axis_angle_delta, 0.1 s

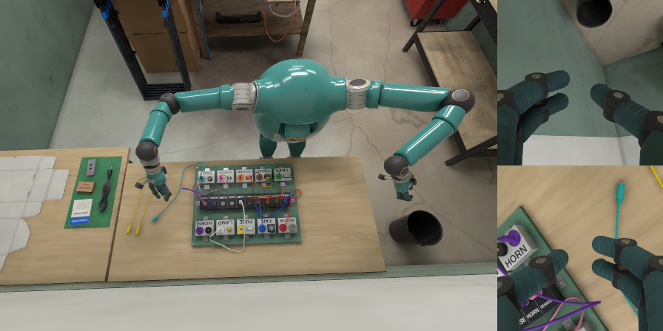R 422 -591 984, 47 -1 -88, -55 -78 -29, 21, tips 0 -19 145, 12 19 147, -12 18 146. L 448 421 1018, 19 61 -77, -87 46 15, 18, tips 0 18 145, 12 -17 146, -12 -18 147. Base. Camera 690 -234 1951, -38 1 -93, 3 100 -1

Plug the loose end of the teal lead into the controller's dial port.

right position: 2.2 -2.8 -2.2; rotation: -0.98 -0.14 0.17 18.2; gripper: 2.1; thumb: 0.0 0.0 0.0; index: 0.0 0.0 0.0; middle: 0.0 0.0 0.0
left position: 0.0 0.0 0.0; gripper: 1.9; thumb: 0.0 0.0 0.0; index: 0.0 0.0 0.0; middle: 0.0 0.0 0.0
base: 0.0 0.0 0.0
